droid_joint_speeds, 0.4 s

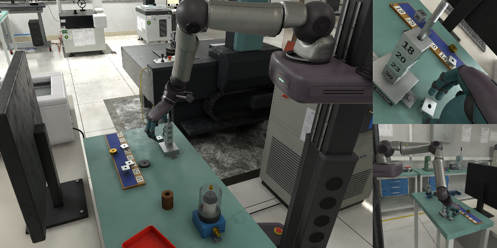R joints -1 87 -39 87 119 64 -140, 531 -135 877, 0 0 -100, 81 58 0, 34, tips 15 23 124, 24 71 126, 6 71 126, -10 40 66, -21 40 59. Torso joints 919. Base. Camera 455 854 1455, -3 -88 -47, -100 3 1

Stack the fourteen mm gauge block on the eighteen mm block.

[0.01, 0.03, 0.02, -0.03, 0.01, -0.02, -0.01, 0.91, 0.000, 0.021, 0.002, 0.000, -0.020, 0.000, 0.000, -0.022, 0.000, 0.000, 0.000, 0.000, 0.000, 0.000, 0.000, 0.000, 0.000, 0.000, 0.000]
